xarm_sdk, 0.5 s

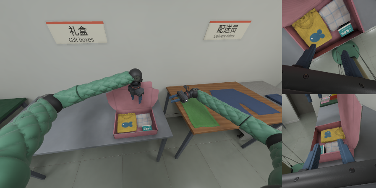R 741 -323 266, -4 97 -26, 100 4 0, 41. L 688 -18 331, 0 0 -100, -68 -74 0, 60. Base. Camera 151 -11 819, 78 -6 -63, -8 -100 0
right.set_servo_cartesian([740.9, -322.9, 266.1, -179.7, -75.2, 92.2])
right.set_gripper_position(315)
left.set_servo_cartesian([687.6, -17.5, 330.8, -179.9, -0.2, -42.6])
left.set_gripper_position(464)
base.move(0.0, 0.0, 0.0)

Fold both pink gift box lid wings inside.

right.set_servo_cartesian([784.6, -316.9, 245.7, -179.7, -75.1, 92.1])
right.set_gripper_position(316)
left.set_servo_cartesian([734.7, 3.5, 413.2, -180.0, 0.0, -63.3])
left.set_gripper_position(379)
base.move(0.0, -0.1, 0.0)
